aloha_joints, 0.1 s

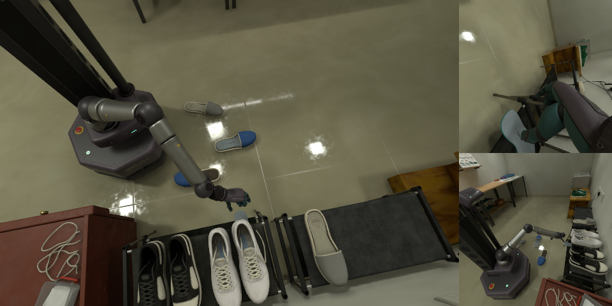R joints -40 71 -36 58 -84 -37 52, 731 350 262, 53 -4 -85, 11 99 2, 54, tips 15 -1 124, 15 94 125, 6 43 74, -10 40 66, -22 39 59. Torso joints 78. Base. Camera 848 262 1308, -33 16 -93, 52 85 -3
[-0.697, 1.231, -0.622, 1.008, -1.469, -0.649, 0.905, 0.56, 0.015, -0.001, 0.124, 0.015, 0.094, 0.125, 0.006, 0.043, 0.074, -0.010, 0.040, 0.066, -0.022, 0.039, 0.059, 0.078, 0.000, 0.000, 0.000]

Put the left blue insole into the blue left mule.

[-0.730, 1.283, -0.626, 1.010, -1.398, -0.457, 0.935, 0.57, 0.015, -0.001, 0.124, 0.015, 0.095, 0.125, 0.006, 0.043, 0.074, -0.010, 0.040, 0.066, -0.021, 0.039, 0.059, 0.078, 0.000, 0.000, 0.000]
